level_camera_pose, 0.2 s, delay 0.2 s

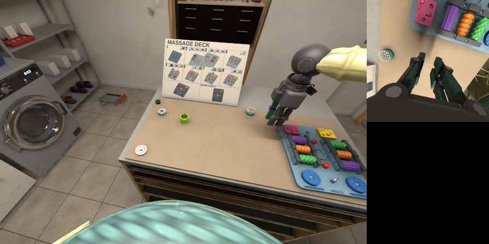R 354 422 415, 1 100 0, -18 0 -98, 24. Camera 540, 0 73 69, 100 0 0
R589605354501600500482500402024

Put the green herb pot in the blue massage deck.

R561607361500600501482501402024
